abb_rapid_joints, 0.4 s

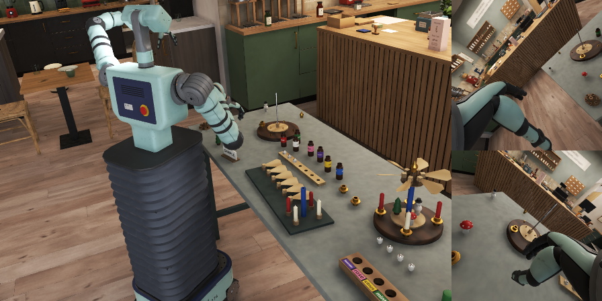R joints 27 12 -37 115 41 -139 127, 436 -90 135, 10 12 -99, 83 -55 2, 34, tips 13 16 105, 17 62 105, 4 62 105. L joints -32 136 34 81 160 -61 -5, 502 379 453, 0 0 -100, -91 42 0, 81, tips 13 10 103, 18 -89 104, 3 -90 105. Torso joints 317. Base. Camera -1058 -1270 928, 68 58 -45, 60 -79 -10
T_ROB_R: MoveAbsJ [26.8,12.0,-36.6,115.5,40.9,-139.0,127.5], vmax, fine, tool0;
T_ROB_R: g_MoveTo 33.6;
T_ROB_R: Set_thumb [12.6,16.2,104.5];
T_ROB_R: Set_index [17.3,62.4,105.4];
T_ROB_R: Set_middle [3.7,62.4,105.3];
T_ROB_L: MoveAbsJ [-31.8,135.7,34.4,81.1,159.6,-61.2,-5.1], vmax, fine, tool0;
T_ROB_L: g_MoveTo 80.6;
T_ROB_L: Set_thumb [12.7,10.4,103.3];
T_ROB_L: Set_index [17.8,-89.1,104.3];
T_ROB_L: Set_middle [3.5,-89.5,105.2];
Set_torso [317.0];
Set_base [0.0,0.0,0.0];

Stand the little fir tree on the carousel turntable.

T_ROB_R: MoveAbsJ [27.0,11.1,-45.1,117.4,43.2,-138.5,120.4], vmax, fine, tool0;
T_ROB_R: g_MoveTo 33.4;
T_ROB_R: Set_thumb [12.7,16.0,104.5];
T_ROB_R: Set_index [17.2,62.5,105.4];
T_ROB_L: MoveAbsJ [-31.7,135.8,34.5,81.1,159.7,-61.2,-5.0], vmax, fine, tool0;
